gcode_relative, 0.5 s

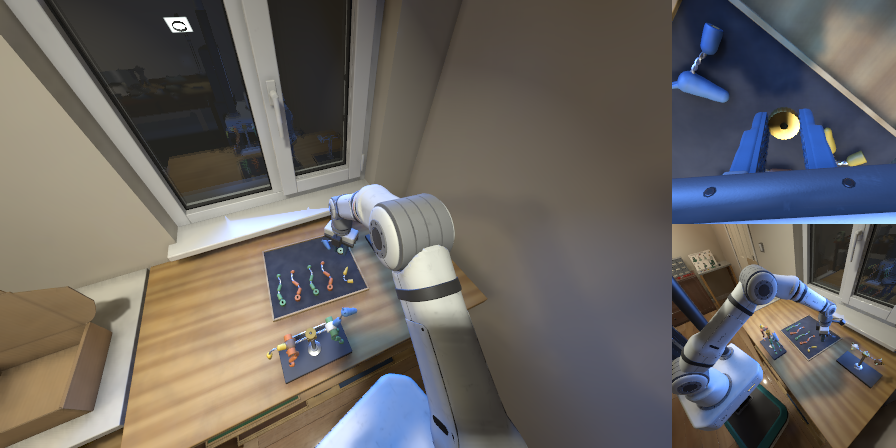R 300 596 859, 0 1 -100, 40 -92 0, 25. Base. Head 52 47. Camera -27 213 1547, 42 53 -73, 78 -62 0

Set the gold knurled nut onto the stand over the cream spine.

G91 G1 X118.0 Y-24.8 Z126.5 A-1.2 B1.3 C8.3 S0.0
